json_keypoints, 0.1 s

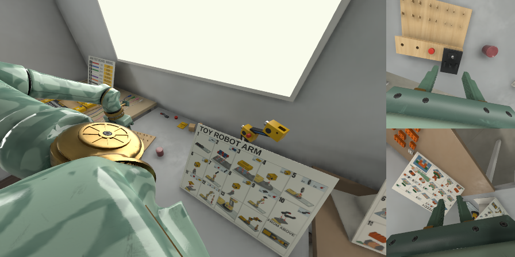R 477 -422 302, 57 40 -72, -82 18 -55, 27. L 112 622 144, 1 0 -100, 60 -80 1, 54. Base. Head 58 41. Camera 148 72 575, 40 64 -65, 85 -53 0
{"right": {"points": [408.1, -470.1, 387.8, 495.8, -426.5, 314.7, 457.3, -417.9, 288.8]}, "left": {"points": [111.1, 622.5, 263.6, 133.8, 592.8, 143.8, 89.9, 651.8, 143.4]}, "base": [0.0, 0.0, 0.000], "head": [1.011, 0.707]}

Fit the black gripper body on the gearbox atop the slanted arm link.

{"right": {"points": [408.2, -470.3, 387.6, 495.9, -426.6, 314.5, 457.4, -418.0, 288.6]}, "left": {"points": [109.2, 623.1, 262.1, 131.7, 594.3, 142.0, 86.8, 652.5, 142.2]}}
